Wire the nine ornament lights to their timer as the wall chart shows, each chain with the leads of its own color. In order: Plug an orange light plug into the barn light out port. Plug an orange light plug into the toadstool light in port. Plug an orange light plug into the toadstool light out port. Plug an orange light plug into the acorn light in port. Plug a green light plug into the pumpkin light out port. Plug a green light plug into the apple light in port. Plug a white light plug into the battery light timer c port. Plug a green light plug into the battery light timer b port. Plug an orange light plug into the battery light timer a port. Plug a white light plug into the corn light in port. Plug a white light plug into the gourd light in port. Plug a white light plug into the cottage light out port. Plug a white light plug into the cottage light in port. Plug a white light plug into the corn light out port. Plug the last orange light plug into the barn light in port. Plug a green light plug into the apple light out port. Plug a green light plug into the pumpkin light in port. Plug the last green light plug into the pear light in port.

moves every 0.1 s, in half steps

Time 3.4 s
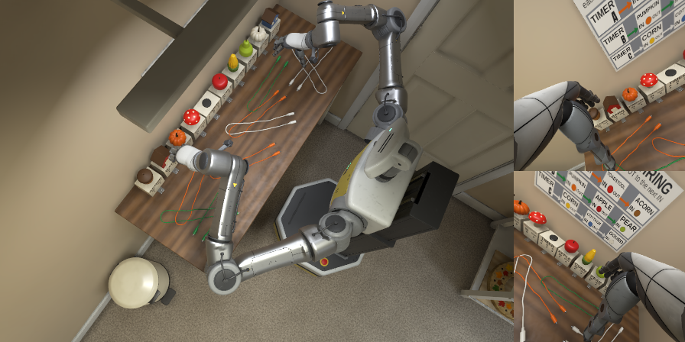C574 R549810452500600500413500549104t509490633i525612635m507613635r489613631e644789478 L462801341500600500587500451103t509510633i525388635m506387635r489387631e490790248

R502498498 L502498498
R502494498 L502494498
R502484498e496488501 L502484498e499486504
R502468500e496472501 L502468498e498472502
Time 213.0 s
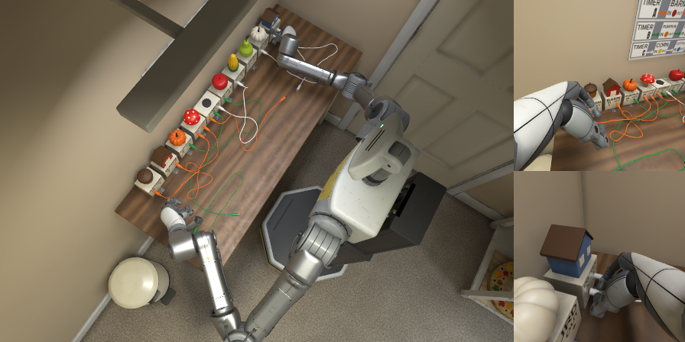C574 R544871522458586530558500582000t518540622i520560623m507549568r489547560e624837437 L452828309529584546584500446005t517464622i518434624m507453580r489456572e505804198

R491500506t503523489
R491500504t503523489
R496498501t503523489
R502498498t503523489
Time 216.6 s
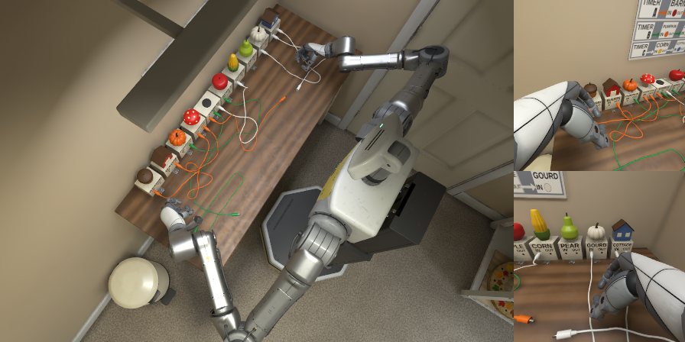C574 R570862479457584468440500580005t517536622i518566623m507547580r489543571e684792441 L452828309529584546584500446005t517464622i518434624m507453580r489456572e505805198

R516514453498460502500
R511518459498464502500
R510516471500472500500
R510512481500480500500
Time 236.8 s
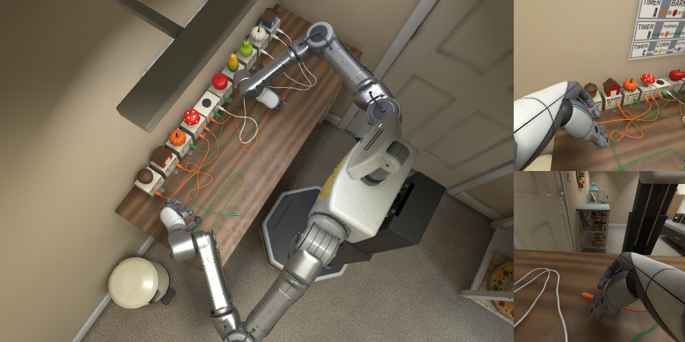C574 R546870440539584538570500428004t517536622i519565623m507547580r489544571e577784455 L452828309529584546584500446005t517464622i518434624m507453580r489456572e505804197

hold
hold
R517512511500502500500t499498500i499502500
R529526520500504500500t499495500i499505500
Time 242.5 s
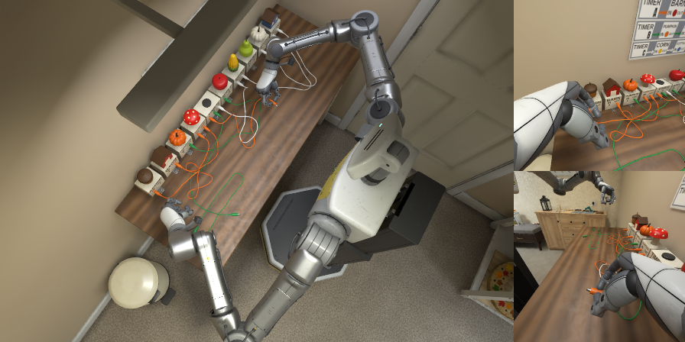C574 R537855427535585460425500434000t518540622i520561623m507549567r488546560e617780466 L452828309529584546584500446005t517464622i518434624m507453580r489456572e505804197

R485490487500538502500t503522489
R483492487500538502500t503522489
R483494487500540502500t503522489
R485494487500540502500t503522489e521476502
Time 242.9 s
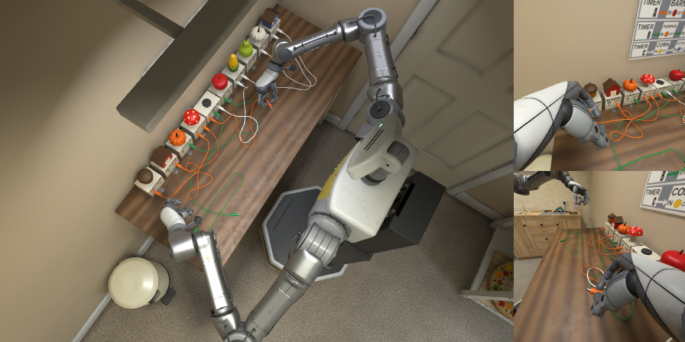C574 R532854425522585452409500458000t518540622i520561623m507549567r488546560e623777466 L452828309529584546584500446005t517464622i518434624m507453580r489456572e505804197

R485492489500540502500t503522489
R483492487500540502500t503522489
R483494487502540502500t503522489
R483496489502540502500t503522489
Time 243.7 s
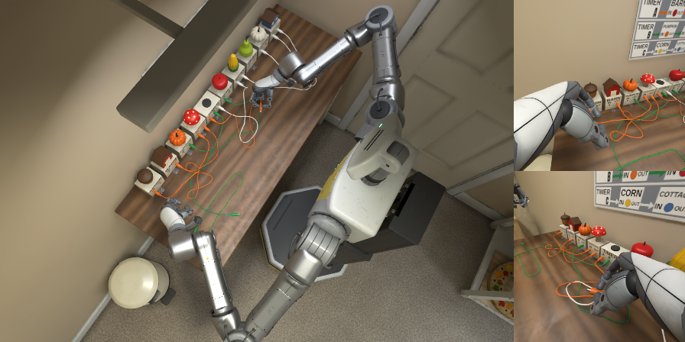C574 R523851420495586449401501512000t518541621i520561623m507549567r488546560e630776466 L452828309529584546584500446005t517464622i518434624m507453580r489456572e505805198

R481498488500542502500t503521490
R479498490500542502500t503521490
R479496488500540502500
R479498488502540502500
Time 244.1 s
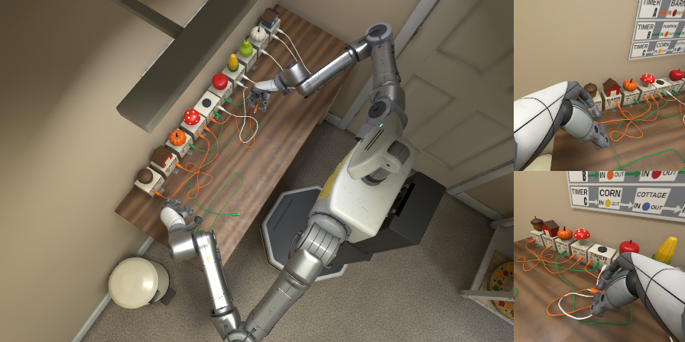C574 R518851417480585452408501540000t518541621i520561623m507549567r488546560e634794462 L452828309529584546584500446005t517464622i518434624m507453580r489456572e505805198

R479498488502540502500
R479498488502540502500
R477498491502540502500
R477498491502542500500
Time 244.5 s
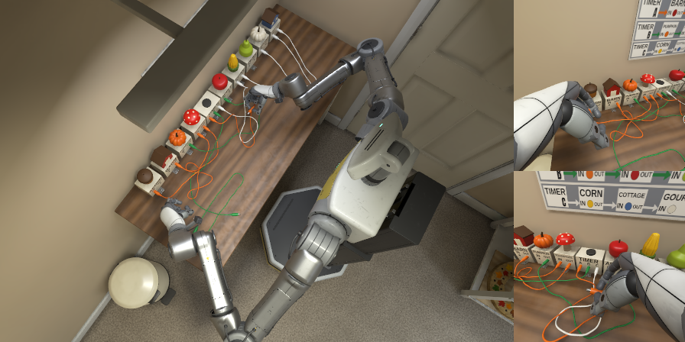C574 R513850416467585460423500564000t518541621i520561623m507549567r488546560e630809457 L452828309529584546584500446005t517464622i518434624m507453580r489456572e505805198

R477498489502542500500
R477500489502540500500
R477500491502540500500
R477500491502540500500
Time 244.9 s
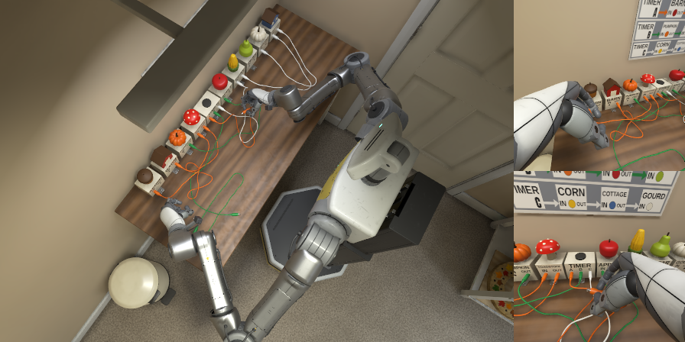C574 R507850414457585471445501584000t518541621i520561623m507549567r488546560e620822450 L452828309529584546584500446005t517464622i518434624m507453580r489456572e505805198

R477500491502540500500
R476502493502540500500
R476502493502540498500
R476502493502540498500
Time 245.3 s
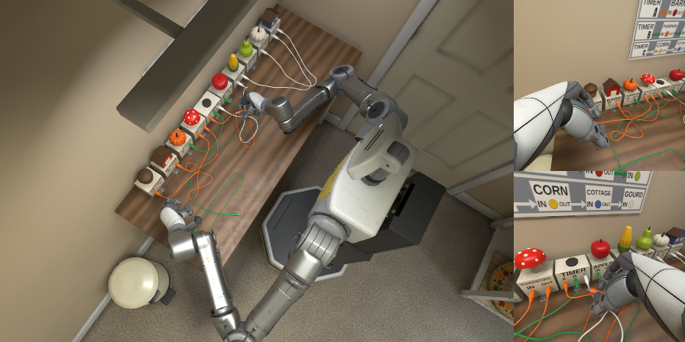C574 R502851413451586484471501596000t518541621i520561623m507549567r488546560e607832441 L452828309529584546584500446005t517464622i518434624m507453580r489456572e505805198

R476502495502542498500e424528453
R476504495502542500500
R475504497502540500500
R477502499502536498500
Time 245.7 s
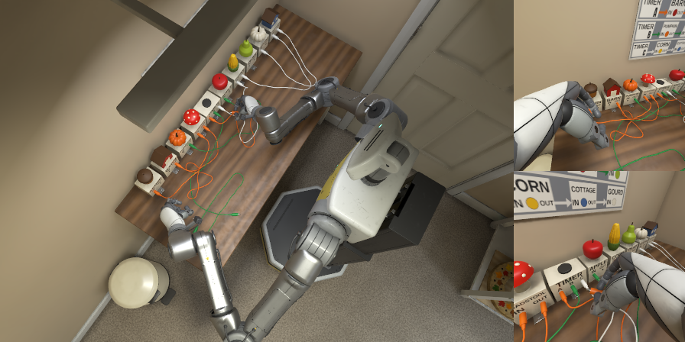C574 R496852413449586499500501600000t518541622i520561623m507549567r488546560e593837431 L452828309529584546584500446005t517464622i518434624m507453580r489456572e505805198

R482502500502532498500
R479498496502528502500e459542417
R484502500502528500500t503520491i503482489e468572362
R484508503500534498500t503520490i503481488e462566345
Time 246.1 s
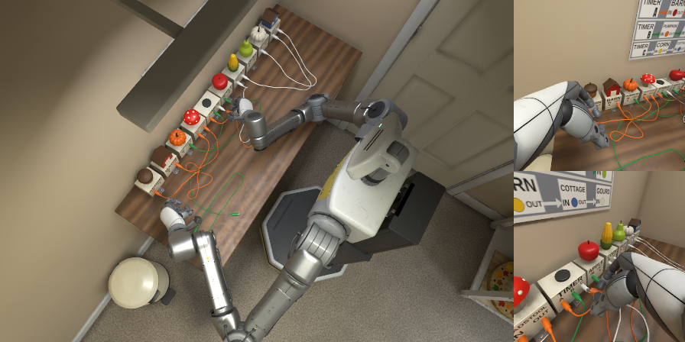C574 R492852413450586510521501598000t518541622i520561623m507549567r488546560e584846413 L452828309529584546584500446005t517464622i518434624m507453580r489456572e505805198

R483510506502540500500t504521490i504480488e453536361
R479510505502542500500t503521490e446510385
R479510507502538500500t504521490e448496413
R479510509502528500500e456488448
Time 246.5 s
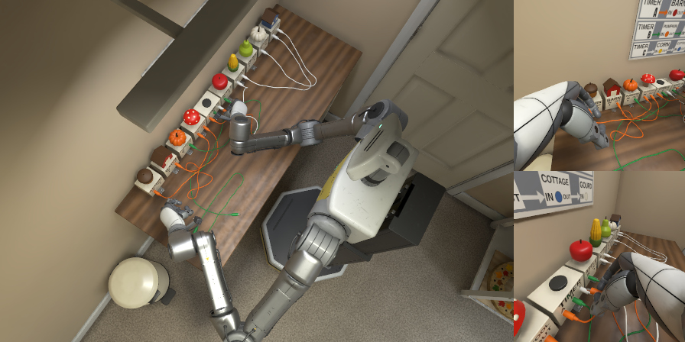C574 R487854415456587523547501588000t518540622i519561623m507549567r488546560e574850389 L452828309529584546584500446005t517464622i518434624m507453580r489456572e505805198

R485506507502518500500e470488474
R495502505502510502500t503520490i504482489
Rt503515494i503487493
R502498500t502509496i501492496r500501499
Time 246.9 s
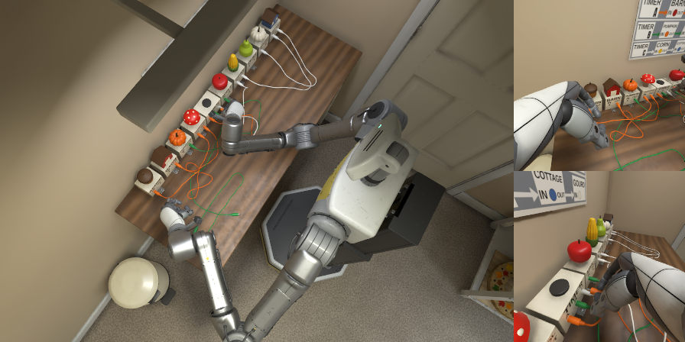C574 R485855416458587527555500584000t518540622i520561623m507549567r488546560e571849385 L452828309529584546584500446005t517464622i518434624m507453580r489456572e505805198

Ri501492496
hold
Rr500500501
B500502500
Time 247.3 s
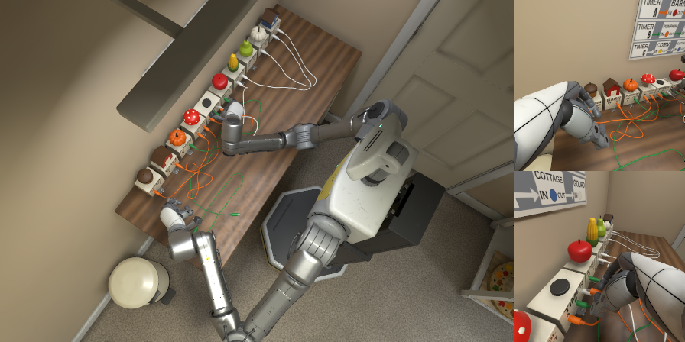C574 R485855416458586527555500584000t518540622i519561623m507549567r488547559e571849385 L452828309529584546584500446005t517464622i518434624m507453580r489456572e505805198

B499508500
B499517500
B498528500
B497537500
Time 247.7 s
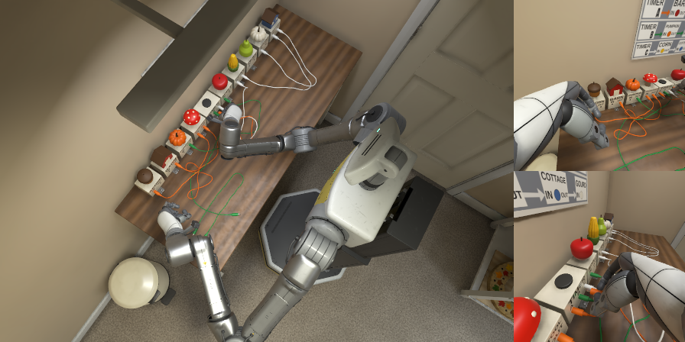C574 R482855411458586527555500584000t518540622i519561623m507549567r488547560e567849379 L449828304529584546584500446005t517464622i518434624m507453580r489456572e502805192

B496545499
B496552499
B495557499
B495561500
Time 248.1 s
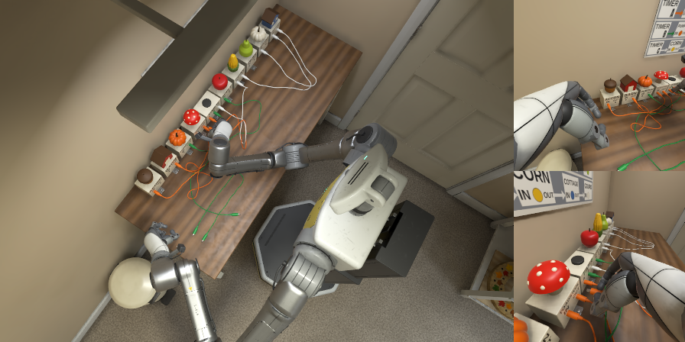C574 R472855392458586527555500584000t518540622i519561623m507549567r488547560e558849361 L439828285530584546584500446005t517464622i518434624m507453580r489456572e492805173

B495563500
B495564500
B495562499
B495560499
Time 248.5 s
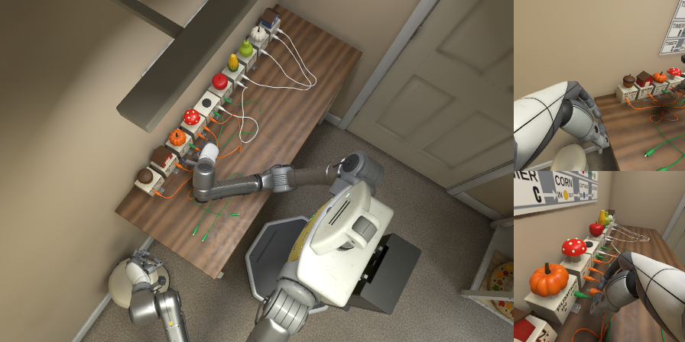C574 R459855369458586528555500584000t518540622i519561623m507549567r488547560e545849337 L426828261530584546584500446005t517464622i518434624m507453580r489456572e479805150

B495555500
B496549500
B497542500
B498534500
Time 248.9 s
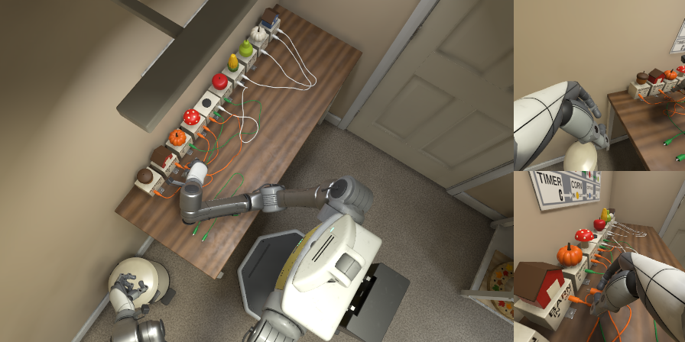C574 R449855350458586528555500584000t518540622i519561623m507549567r488547560e535849319 L416828243530584546584500446005t517464622i518434624m507453580r489456572e469805132

B498524500
B499514500
hold
hold
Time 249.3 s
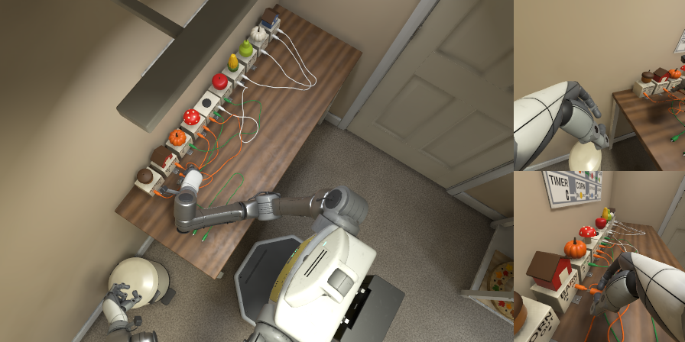C574 R446855344458586528555500584000t518540622i519561623m507549567r488547560e532849313 L413828237530584546584500446005t517464622i518434624m507453580r489456572e465805126

hold
hold
hold
R501520496e504500507
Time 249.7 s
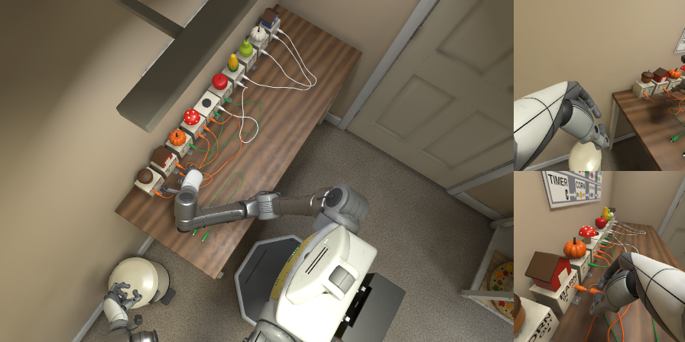C574 R446855344458586528555500584000t518540622i519561623m507549567r488547560e532849313 L413828237530584546584500446005t517464622i518434624m507453580r489456572e465805126

R499542496e508502517
R492550502e505498521
R483546508t502512495i502489494e495494515
R474538512t502514494i502487493
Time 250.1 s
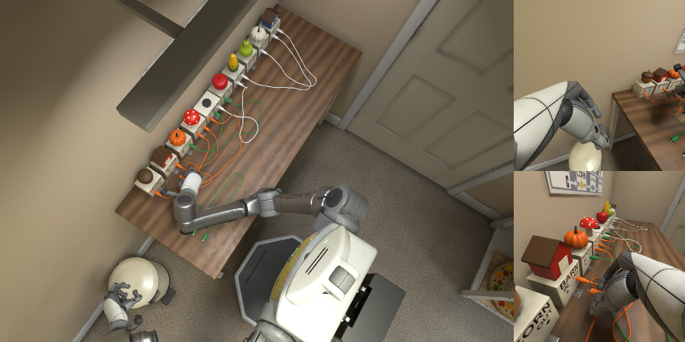C574 R444864344458586528555500583000t518540622i519561623m507549567r488547560e533849316 L413828237530584546584500446005t517464622i518434624m507453580r489456572e465805126

R469530517500498500500t503516493i503485491
R471518519t503519492i504483490
R479510517t503521490i504481488
R490502508t503522490i504480488
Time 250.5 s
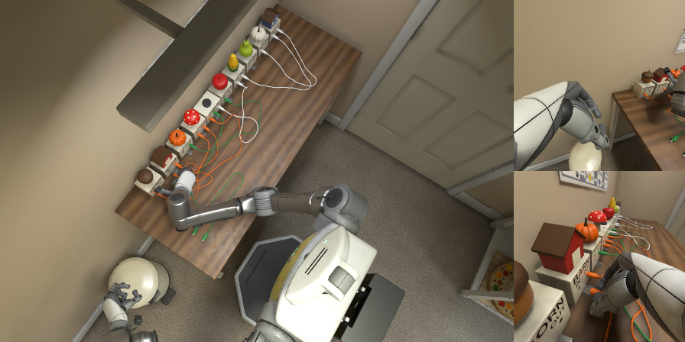C574 R437870348458586528555499584000t518540622i519561623m507549567r488547560e529846317 L413828237530584546584500446005t517464622i518434624m507453580r489456572e465805126

Rt503520491i504482489
R502496500t502514494i502487493r500500499
Rt502509497i501492496
Rt502509496
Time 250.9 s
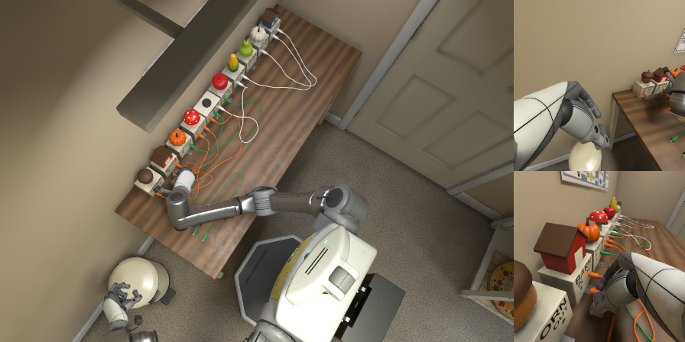C574 R437870348458586528554500584000t518540622i519561623m507549567r488547559e529846317 L413828237530584546584500446005t517464622i518434624m507453580r489456572e465805126

hold
R498500502r500500501
R492502508500504502500e486488509
R488502511e482484512
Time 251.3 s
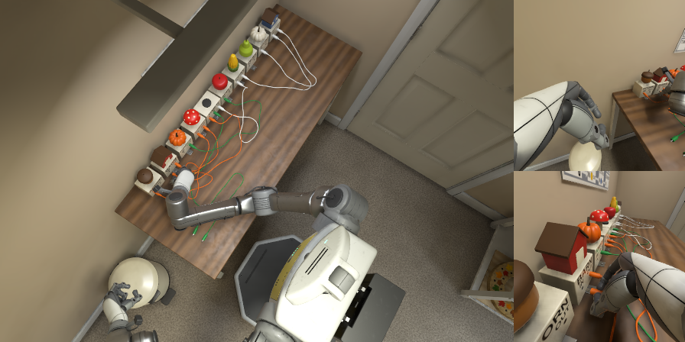C574 R436871349458586528555500583000t518540622i519561623m507549567r488547560e528845318 L413828237530584546584500446005t517464622i518434624m507453580r489456572e465805126

R490500510
R493498508
R495496505
R497498505t502510496i502490495
